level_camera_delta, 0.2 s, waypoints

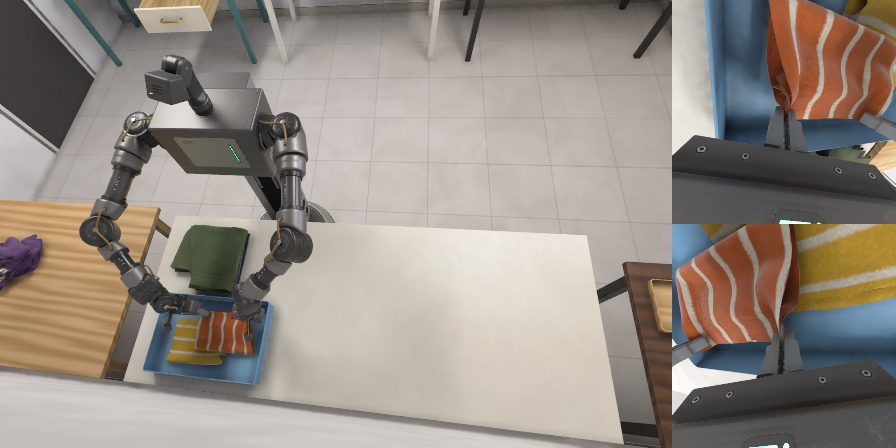R -689 1403 309, 34 94 -4, -93 34 12, 4. L -512 1403 288, -34 94 4, -93 -34 11, 4. Base. Camera 2270, -11 90 43, 99 12 0

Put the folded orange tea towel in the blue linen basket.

R499501503500500500496 L500501503500500500496 B500500500
